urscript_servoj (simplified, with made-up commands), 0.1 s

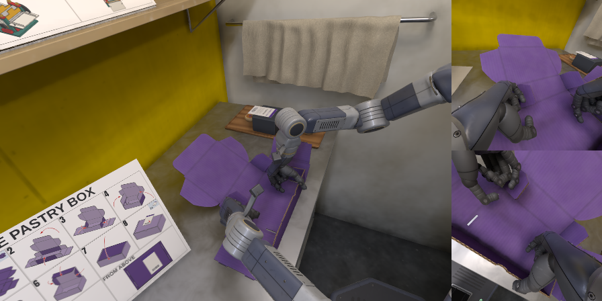R joints 20 47 -66 82 39 -98 46, 449 -59 34, -53 0 -85, 85 1 -53, 47, tips 15 0 124, 15 80 126, 6 44 65, -10 42 58, -21 41 53. L joints 52 45 -86 77 83 -37 11, 543 70 35, -12 -69 -71, -98 17 0, 18, tips 17 -24 106, 17 -70 107, 6 -43 74, -10 -40 66, -21 -39 60. Torso joints 637. Base. Camera 295 493 640, 45 -65 -61, -87 -49 -12
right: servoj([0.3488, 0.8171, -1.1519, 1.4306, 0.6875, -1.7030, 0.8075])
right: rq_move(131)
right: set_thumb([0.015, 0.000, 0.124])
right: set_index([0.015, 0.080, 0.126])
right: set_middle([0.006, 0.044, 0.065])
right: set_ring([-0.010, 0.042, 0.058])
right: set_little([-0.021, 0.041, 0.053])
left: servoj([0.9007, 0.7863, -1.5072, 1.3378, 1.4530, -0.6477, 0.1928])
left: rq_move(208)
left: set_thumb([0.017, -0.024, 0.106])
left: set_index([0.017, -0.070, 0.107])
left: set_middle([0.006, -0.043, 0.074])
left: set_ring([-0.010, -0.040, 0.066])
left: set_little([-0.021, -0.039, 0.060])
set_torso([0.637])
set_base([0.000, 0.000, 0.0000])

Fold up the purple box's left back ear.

right: servoj([0.3488, 0.8057, -1.1608, 1.4120, 0.6871, -1.6948, 0.7998])
right: set_thumb([0.015, 0.004, 0.124])
right: set_index([0.015, 0.089, 0.126])
right: set_middle([0.006, 0.044, 0.068])
right: set_ring([-0.010, 0.041, 0.061])
right: set_little([-0.021, 0.040, 0.055])
left: servoj([0.8401, 0.7883, -1.4885, 1.3038, 1.4415, -0.6248, 0.2136])
left: rq_move(209)
left: set_index([0.017, -0.069, 0.108])
left: set_ring([-0.010, -0.040, 0.065])
set_base([0.000, 0.000, 0.0002])
